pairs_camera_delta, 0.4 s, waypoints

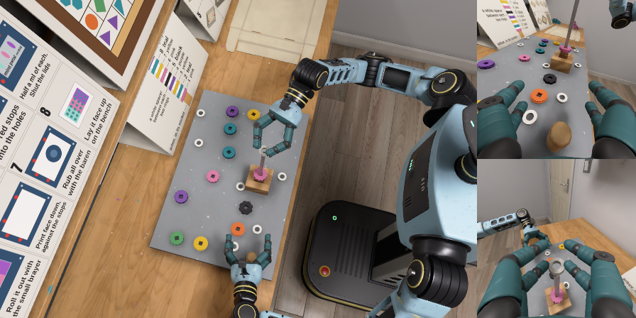R 67 -29 1051, -54 84 5, -82 -53 21, 21, tips 19 -19 131, 19 18 131, -19 19 131, -19 -19 131. L 30 236 1162, 8 -72 69, 99 -3 -15, 94, tips 19 55 131, 19 -55 131, -19 -55 131, -19 55 131. Base. Camera 1264, 1 -38 -93

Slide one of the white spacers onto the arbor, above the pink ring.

R: position x=+0 y=-1 z=+1 grip=+1 thumb thumb_x=+0 thumb_y=+0 thumb_z=+0 index index_x=+0 index_y=+0 index_z=+0 middle middle_x=+0 middle_y=-6 middle_z=-2 ring ring_x=+0 ring_y=+6 ring_z=-2 | L: position x=+1 y=-1 z=+1 grip=+1 thumb thumb_x=+0 thumb_y=+0 thumb_z=+0 index index_x=+0 index_y=+0 index_z=+0 middle middle_x=+0 middle_y=+0 middle_z=+0 ring ring_x=+0 ring_y=-1 ring_z=+0 | base forward=+0 left=+0 turn_left=+0.0
